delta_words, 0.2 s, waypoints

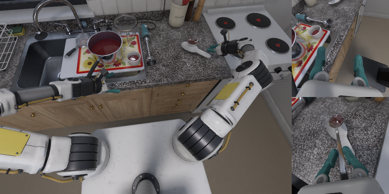R 397 632 647, -44 67 60, 72 -14 68, 12. L -150 566 358, 62 60 50, 36 35 -86, 72. Camera 733, 0 89 45, 100 0 0

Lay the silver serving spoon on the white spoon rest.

R left 10 down 4 away 12 tipaway 1 ccw 5 tipright 16 close 12 L right 0 tipaway 0
